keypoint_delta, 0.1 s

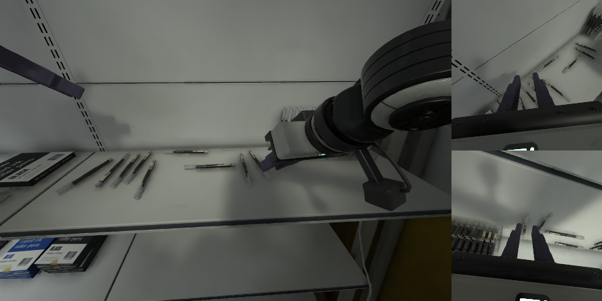R 110 214 290, -16 77 62, -98 -4 -21, 24. L -318 52 329, 39 67 63, 86 0 -52, 30. Base. Head 13 31. Camera 1366, 0 51 86, 100 0 0

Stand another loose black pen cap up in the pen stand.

R499503499501498503502500502 L500500500 B500500500
